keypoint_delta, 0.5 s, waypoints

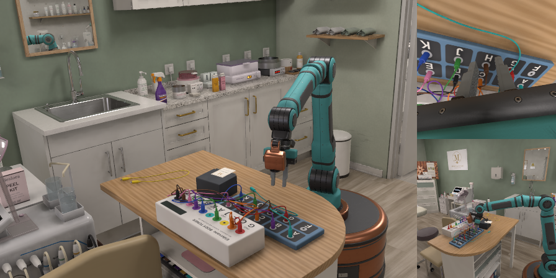R 212 634 1366, -9 97 -21, 93 1 -37, 29. Base. Camera 740, -2 32 95, 100 6 0

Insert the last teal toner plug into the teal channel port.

R457525602509496596515495644 B500500500
